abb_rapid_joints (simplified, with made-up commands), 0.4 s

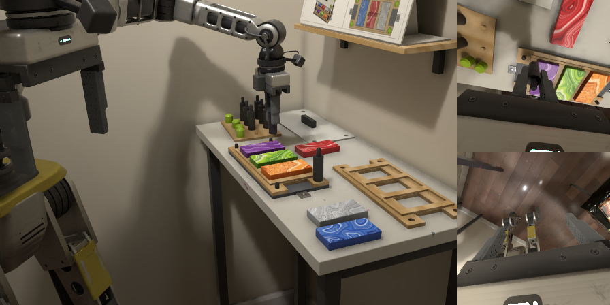R joints 114 56 -93 122 -69 97 -114, 348 -205 295, 0 0 -100, 0 -100 0, 110. L joints 75 88 -91 90 -91 74 -138, 356 530 91, 0 0 -100, 64 -77 0, 21. Torso joints 452. Base. Camera 701 -591 465, -36 86 -37, 93 37 -5
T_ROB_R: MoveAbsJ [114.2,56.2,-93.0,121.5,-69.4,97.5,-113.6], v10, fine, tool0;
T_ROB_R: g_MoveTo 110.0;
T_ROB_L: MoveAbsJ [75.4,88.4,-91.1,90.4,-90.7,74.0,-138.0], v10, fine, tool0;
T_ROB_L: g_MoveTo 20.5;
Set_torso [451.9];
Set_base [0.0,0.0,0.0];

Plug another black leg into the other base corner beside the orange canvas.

T_ROB_R: MoveAbsJ [114.4,56.2,-93.1,121.5,-69.3,97.4,-113.7], v10, fine, tool0;
T_ROB_L: MoveAbsJ [86.1,79.8,-101.5,99.8,-93.4,74.7,-119.6], v300, fine, tool0;
T_ROB_L: g_MoveTo 10.7;
